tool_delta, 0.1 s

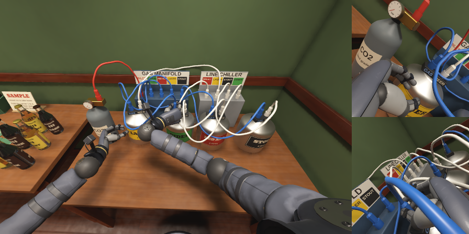R -8 415 540, 5 23 97, 98 -18 -1, 9, tips 20 38 123, 26 64 127, 7 61 125, -10 43 56, -22 42 51. L -254 481 431, 66 28 70, 73 -1 -68, 23, tips 15 -28 124, 24 -66 125, 6 -66 126, -10 -40 66, -21 -39 60. Base. Camera 683, 0 68 74, 100 0 0

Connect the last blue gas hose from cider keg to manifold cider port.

R500500500501499500491t497511494i496491496m499493496r500498505l501499505 L499498501500500500499t500500500i500499500r500500500l499500500 B500500500
